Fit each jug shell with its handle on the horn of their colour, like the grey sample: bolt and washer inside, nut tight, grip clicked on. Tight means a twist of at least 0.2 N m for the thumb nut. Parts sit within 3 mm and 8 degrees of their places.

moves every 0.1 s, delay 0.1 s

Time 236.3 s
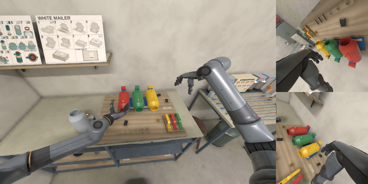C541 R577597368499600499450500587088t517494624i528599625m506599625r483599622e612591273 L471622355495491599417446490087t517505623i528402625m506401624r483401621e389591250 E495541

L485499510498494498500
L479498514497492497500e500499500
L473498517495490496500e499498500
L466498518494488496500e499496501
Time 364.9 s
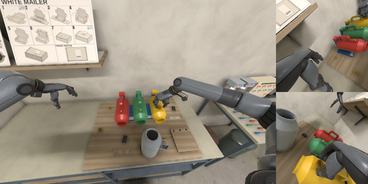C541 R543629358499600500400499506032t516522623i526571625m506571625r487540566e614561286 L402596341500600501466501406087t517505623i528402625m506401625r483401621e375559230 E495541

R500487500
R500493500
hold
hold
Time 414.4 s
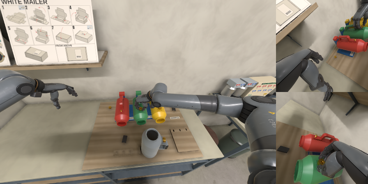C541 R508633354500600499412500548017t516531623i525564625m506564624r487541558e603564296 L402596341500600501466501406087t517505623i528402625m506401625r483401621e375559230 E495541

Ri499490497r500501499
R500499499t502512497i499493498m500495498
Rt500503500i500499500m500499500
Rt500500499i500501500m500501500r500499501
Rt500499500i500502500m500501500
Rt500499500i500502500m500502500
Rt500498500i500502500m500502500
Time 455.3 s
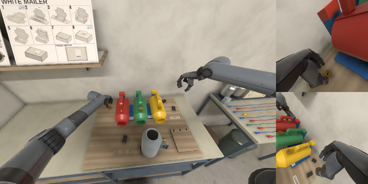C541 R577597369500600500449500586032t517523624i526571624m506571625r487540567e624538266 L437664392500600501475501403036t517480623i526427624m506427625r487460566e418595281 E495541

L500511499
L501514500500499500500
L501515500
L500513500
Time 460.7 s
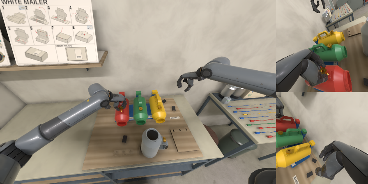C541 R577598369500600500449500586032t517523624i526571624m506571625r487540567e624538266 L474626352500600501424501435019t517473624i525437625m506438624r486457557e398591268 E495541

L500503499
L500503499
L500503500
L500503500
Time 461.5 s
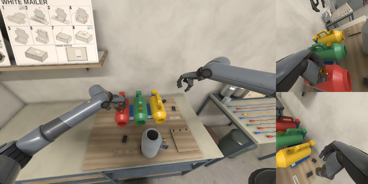C541 R577598369500600500449500586032t517523624i526571624m506571625r487540567e624538266 L474629352500600501424501435019t517473624i525437625m506438624r486457557e398592267 E495541

L500504500
L500503500
L500502499
hold
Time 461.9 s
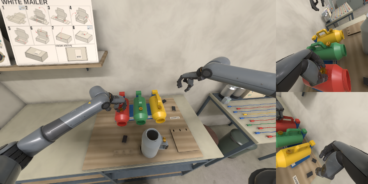C541 R577598369500600500449500586032t517523624i526571624m506571625r487540567e624538266 L474631352500600501424501435019t517473624i525437625m506438624r486457557e398592267 E495541

hold
L500500500
L500500500499502500500t500492498i500503499
L500500500499511500500t501487497i500505498m500507498
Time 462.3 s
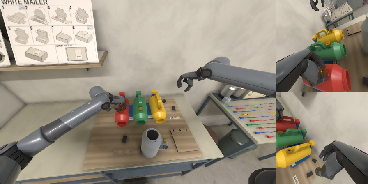C541 R577598369500600500449500586032t517523624i526571624m506571625r487540567e624538266 L474631352500600500424500435018t517473624i525437625m506438624r486457557e398592267 E495541

L500500500500522500500t501486496i500506498m500507497
L499500500500537501500t501484496i499507498m500509497
L499500500499549500500
L500500501499554500500t501482495i499509497m500510496
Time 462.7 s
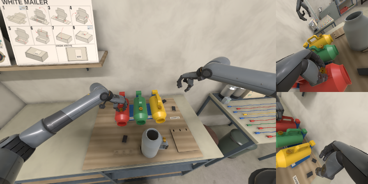C541 R577597369500600500449500586032t517523624i526571624m506571625r487540567e624538266 L474631352499600500402499481017t517471623i525437625m506438625r486457557e401586275 E495541

L501500501500555499500t501481494i499510497
L501500500500555499500
L500500500500553500500t501486496i500507498m500508497
L501499500499543501500t500495499i500502499m500503499
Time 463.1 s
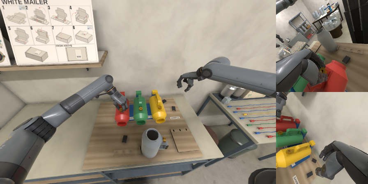C541 R577598369500600500449500586032t517523624i526571624m506571625r487540567e624538266 L474631352501600501418500557017t517471623i525438624m506438625r486457557e416581290 E495541

L501499500499529501500t500501500i500499500m500499500
L500500500500506501500t500501500i500499500
L500500500501484501500t500501500i500498500m500498500
L499500499501464501500t500502500i500498500m500497500
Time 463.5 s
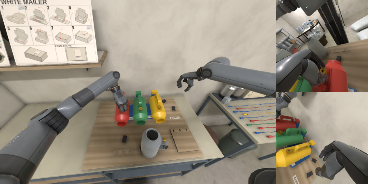C541 R577598369500600500449500586032t517523624i526571624m506571625r487540567e624538266 L474630352500600501426499567021t517474624i525436625m506437625r486457557e419580292 E495541

L498501499500451500500t500503500i500496500m500496500e459513471
L499501499500446500500t500503500
L500500499500445500500m500497500r500500501
L501500499501445500500t500499500r500501505
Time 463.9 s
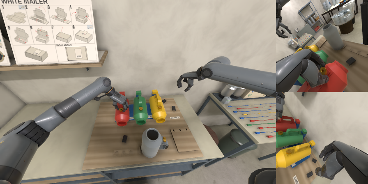C541 R577597369500600500449500586032t517523624i526571624m506571625r487540567e624538266 L474630352499600500400499498028t517477624i525432625m506433625r486457557e404584279 E495541

L501500499501447500500t500495500i500503500m500504500r500503510
L501499499501457499500t500493500i500505500m500506500
L501499500501471499500
L501501500501494500500t500491498i500504499m500504498
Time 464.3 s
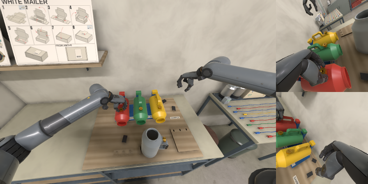C541 R577597369500600500449500586032t517523624i526571624m506571625r487540567e624538266 L474630352500600500420500439021t517473624i525436625m506436625r487460566e397588270 E495541

L501501500500517500500t503473490i499511496m500513494r500500498
L499501500500536500500t505460481i499518493m500519490r500500497
L500501501500548500500t504465484i499516494m500517492
L500500501500554500500t504467486i499517494m500518492r500500497
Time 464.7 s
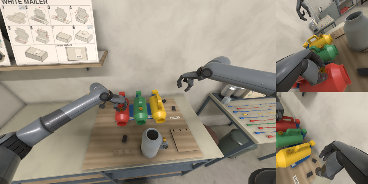C541 R577597369500600500449500586032t517523624i526571624m506571625r487540567e624538266 L474630352499600501402499480016t517469623i525437624m506436624r487460564e400584276 E495541

L501500501499556500500t503470487i499516494m500517492r500500497
L501500501499556500500t503474490i499514496m500515494
L501500500499554499500t502481494i499509497m500510496
L501500500499543500500t500493498i500503499m500504499r500500501
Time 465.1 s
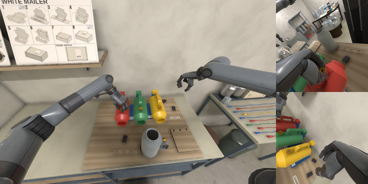C541 R577597369500600500449500586032t517523624i526571624m506571625r487540567e624538266 L474630352500600501418500557016t518470623i525437624m506437625r487460561e416579290 E495541

L501500500500529500500t499500500i500499500m500499500
L501500499500506500500t500501500i500499500
L500500499500484501500t500501500i500498500m500498500
L499501499500465501500t500501500i500498500m500498500
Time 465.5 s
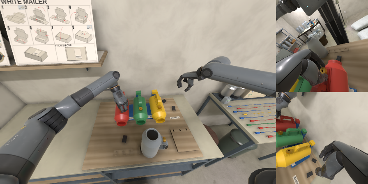C541 R577597369500600500449500586032t517523624i526571624m506571625r487540567e624538266 L474630352500600501426499567021t517473624i525435624m506435625r487460562e419579292 E495541

L499501499500452500500t500503500i500496500m500496500
L499500499500446500500t500503499e458511465
L499499499500445500500i500499500
L501500499501445500500i500501500r500500501
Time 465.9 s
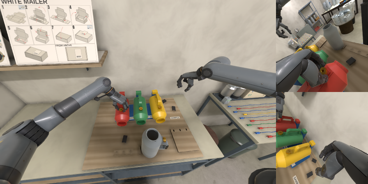C541 R577597369500600500449500586032t517523624i526571624m506571625r487540567e624538266 L474631352499600500400499498028t517475623i526431624m506431625r487460562e403583279 E495541

L502500499501447500500t500498500i500502500m500504499r500500505
L502499499501457499500t500497501i500504501m500506500
L501499500501471499500i500504500r500500503
L500500500501494500500t500497501i500504500m500503500
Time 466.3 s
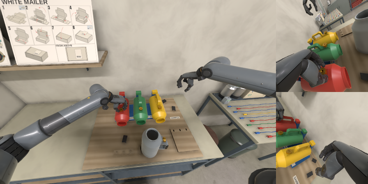C541 R577597369500600500449500586032t517523624i526571624m506571625r487540567e624538266 L474630352500600500420500439022t517474624i525435625m506436625r487460567e396587270 E495541

L499501500500517500500t500492498i500505498m500504498
L499502501500536500500t502474491i499513496m500513494r500500497
L500501501500548500500t504460481i498519492m500519490
L500500501499554500500t504464483r500500497
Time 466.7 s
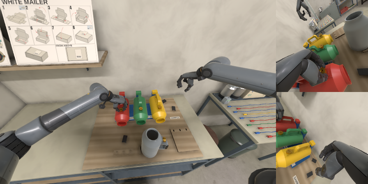C541 R577597369500600500449500586032t517523624i526571624m506571625r487540567e624538266 L474631352499600501402499480016t518470623i525439624m506437624r487460565e400583276 E495541

L500499501499556500500m500520490r500500497
L501499501499556499500t503468486i499516494m500519491r500500497
L501499501499554499500t502471488i499514495m500517493r500500497
L502499500500544500500t501475490i499512496m500514494r500500497
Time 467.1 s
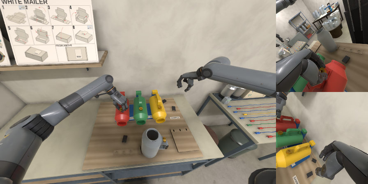C541 R577597369500600500449500586032t517523624i526571624m506571625r487540567e624538266 L474631352500600500418500557015t518470623i525439624m506437624r487460561e416579290 E495541

L502499500500531500500t501480493i499510497m500512495
L501499499500517501500t500484495i499508498m500511496r500499497
Lt500487496i500506498m500509496
L501500500500501500500t499488497m500508497
